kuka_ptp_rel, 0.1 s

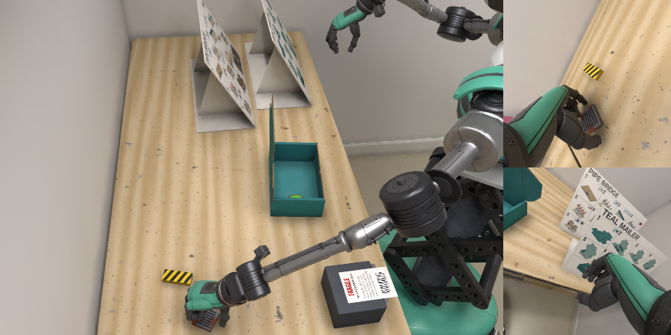R joints 59 36 -41 108 54 -93 21, 513 -112 212, -9 -6 -99, 88 46 -11, 28, tips 15 25 124, 21 68 125, 4 68 125, -13 69 122, -28 71 110. L joints 81 82 -116 46 146 -26 -57, 394 765 15, -4 19 -98, -98 -18 0, 47, tips 15 -5 124, 15 -89 126, 6 -44 74, -10 -40 66, -22 -39 60. Torso joints 269. Base. Camera 63 1103 1001, 37 -57 -73, -83 -56 2

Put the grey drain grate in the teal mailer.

R: GRIP(28.0)
L: GRIP(40.3)
